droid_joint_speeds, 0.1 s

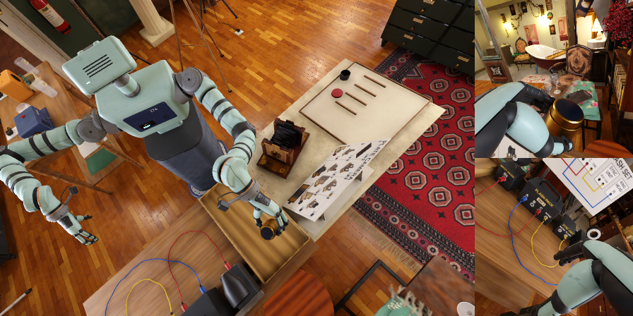R joints 43 105 -24 123 -111 67 -164, 460 -341 320, 0 0 -100, 98 17 0, 81, tips 13 -10 103, 18 89 104, 3 90 105. L joints 74 35 -10 77 46 -113 119, 718 283 409, 56 -24 -79, -50 -86 -9, 36, tips 10 -14 104, 21 -63 105, 5 -64 105. Torso joints 214. Base. Camera 788 295 1037, -45 -3 -89, 34 92 -20

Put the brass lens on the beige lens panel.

[0.01, 0.03, 0.03, 0.00, 0.04, 0.01, -0.01, 0.00, 0.000, 0.000, 0.000, 0.000, 0.000, 0.000, 0.000, 0.000, 0.000, -0.07, 0.73, -1.34, 0.72, 1.69, -1.21, 0.74, 0.73, 0.000, 0.000, 0.000, 0.000, 0.000, 0.000, 0.000, 0.000, 0.000, -0.011, 0.000, 0.000, 0.00]
